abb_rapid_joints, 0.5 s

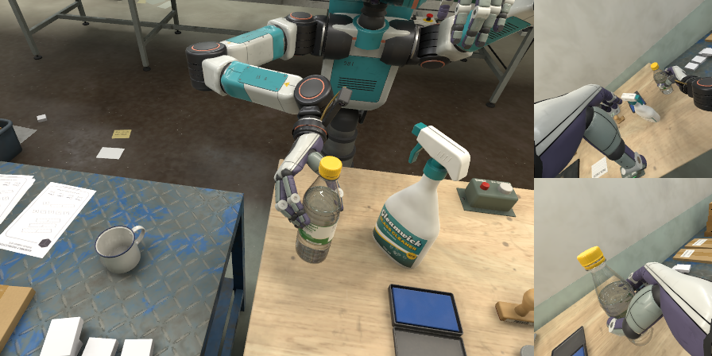R joints 101 40 -83 101 30 -69 144, 729 -109 1046, 70 54 -47, 61 -79 0, 52, tips 15 13 122, 21 79 123, 4 80 123, -13 79 119, -28 78 107. L joints 144 25 -82 81 96 -102 57, 508 57 1276, 0 0 -100, -100 0 0, 93, tips 15 10 122, 21 -103 119, 4 -105 123, -13 -106 119, -28 -102 98. Torso joints 270. Camera 1095 -155 1467, -71 -8 -70, -15 99 3
T_ROB_R: MoveAbsJ [100.9,40.1,-83.1,101.0,30.4,-69.4,143.9], vmax, fine, tool0;
T_ROB_R: g_MoveTo 51.6;
T_ROB_R: Set_thumb [15.0,13.2,122.4];
T_ROB_R: Set_index [20.7,79.5,122.8];
T_ROB_R: Set_middle [3.7,80.1,122.7];
T_ROB_R: Set_ring [-12.6,78.8,119.1];
T_ROB_R: Set_little [-27.8,77.6,107.2];
T_ROB_L: MoveAbsJ [143.7,25.3,-82.0,81.5,95.6,-102.3,57.3], vmax, fine, tool0;
T_ROB_L: g_MoveTo 93.1;
T_ROB_L: Set_thumb [15.0,9.7,122.0];
T_ROB_L: Set_index [21.2,-103.4,119.1];
T_ROB_L: Set_middle [4.0,-104.9,122.9];
T_ROB_L: Set_ring [-12.5,-105.6,119.4];
T_ROB_L: Set_little [-28.4,-101.5,98.4];
Set_torso [269.8];

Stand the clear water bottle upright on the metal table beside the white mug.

T_ROB_R: MoveAbsJ [100.8,47.3,-82.4,104.1,31.4,-69.1,142.8], vmax, fine, tool0;
T_ROB_R: g_MoveTo 37.2;
T_ROB_R: Set_thumb [16.4,33.1,118.0];
T_ROB_R: Set_index [20.7,68.3,122.0];
T_ROB_R: Set_middle [4.0,73.2,121.6];
T_ROB_R: Set_ring [-12.4,75.3,118.7];
T_ROB_R: Set_little [-27.8,77.6,107.6];
T_ROB_L: MoveAbsJ [143.7,25.3,-82.0,81.5,95.6,-102.3,57.4], vmax, fine, tool0;
